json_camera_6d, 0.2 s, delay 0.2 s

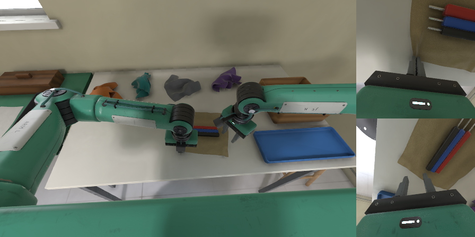R 204 67 590, -1 60 80, -59 -65 48, 40. L 11 127 604, 0 60 80, 100 5 -4, 2. Head -3 53. Camera 572, 0 -60 -80
{"right": {"position": [0.204, 0.067, 0.590], "rotation": [-0.808, 0.469, -0.355, -0.589, -0.650, 0.480], "gripper": 0.040}, "left": {"position": [0.011, 0.127, 0.604], "rotation": [0.065, -0.795, 0.602, 0.998, 0.055, -0.036], "gripper": 0.002}, "head": [-0.050, 0.923]}

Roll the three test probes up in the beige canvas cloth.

{"right": {"position": [0.203, 0.085, 0.584], "rotation": [-0.616, 0.629, -0.473, -0.787, -0.496, 0.367], "gripper": 0.037}, "left": {"position": [0.011, 0.128, 0.606], "rotation": [0.064, -0.794, 0.605, 0.998, 0.055, -0.035], "gripper": 0.005}, "head": [-0.049, 0.923]}
